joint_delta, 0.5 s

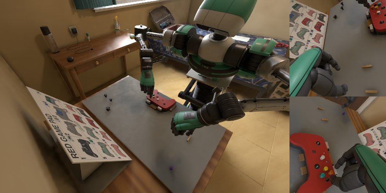R joints 121 72 -103 127 87 -51 11, 482 -156 77, 0 0 -100, 70 71 0, 7, tips 15 31 124, 16 63 125, 6 43 71, -10 41 61, -22 39 56. L joints 112 46 -91 88 111 -60 -29, 602 111 106, 0 0 -100, -39 92 0, 24, tips 15 -17 125, 15 -68 126, 6 -43 74, -10 -40 66, -21 -39 60. Torso joints 134. Base. Camera 913 213 564, -54 -52 -67, -68 73 -2

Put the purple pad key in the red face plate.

R496551556349791377018501t500500500i499500500m500501503r500500504l500500503 L490434492338485512507489t500490500i500503500m500500500r501500500l500500500 T498 B500500500
